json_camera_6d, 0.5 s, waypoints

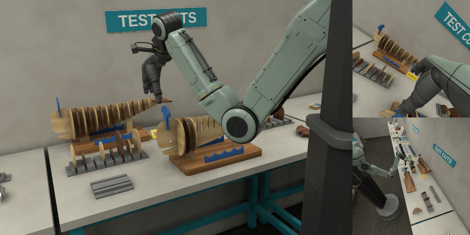R -80 -82 1046, 3 93 36, -35 -33 88, 106, tips 19 -7 149, 27 118 151, 5 119 150, -17 120 146. Base. Camera 1307, -5 -95 -31
{"arm": {"position": [-0.080, -0.082, 1.046], "rotation": [-0.936, 0.156, -0.317, -0.351, -0.330, 0.876], "gripper": 0.106, "thumb": [0.019, -0.007, 0.149], "index": [0.027, 0.118, 0.151], "middle": [0.005, 0.119, 0.150], "ring": [-0.017, 0.120, 0.146]}, "base": [0.000, 0.000, 0.000]}

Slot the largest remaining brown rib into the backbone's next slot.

{"arm": {"position": [-0.202, 0.002, 1.106], "rotation": [-0.936, 0.150, -0.320, -0.352, -0.337, 0.873], "gripper": 0.105, "thumb": [0.020, -0.007, 0.149], "index": [0.027, 0.120, 0.149], "middle": [0.005, 0.119, 0.149], "ring": [-0.016, 0.120, 0.146]}, "base": [0.000, 0.000, 0.000]}
